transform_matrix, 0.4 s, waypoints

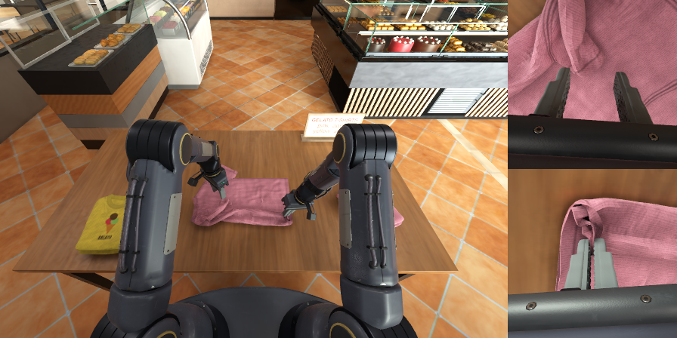R 478 -136 826, 0 34 -94, -24 91 33, 4. L 537 144 892, -5 -6 -100, 71 70 -8, 44. Base. Head 0 49. Camera 52 0 1592, 66 0 -75, 0 -100 0
right matrix: -0.970 -0.245 0.003 0.478 -0.229 0.912 0.341 -0.136 -0.086 0.330 -0.940 0.826; gripper: 0.004
left matrix: -0.700 0.712 -0.055 0.537 0.714 0.697 -0.063 0.144 -0.007 -0.083 -0.996 0.892; gripper: 0.044
base: 0.000 0.000 0.000
head: 0.000 0.850

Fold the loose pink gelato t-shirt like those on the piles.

right matrix: -0.970 -0.244 0.004 0.478 -0.228 0.912 0.342 -0.136 -0.087 0.331 -0.940 0.826; gripper: 0.003
left matrix: -0.843 0.538 -0.003 0.534 0.538 0.843 0.001 0.125 0.003 -0.001 -1.000 0.870; gripper: 0.041
head: 0.002 0.850
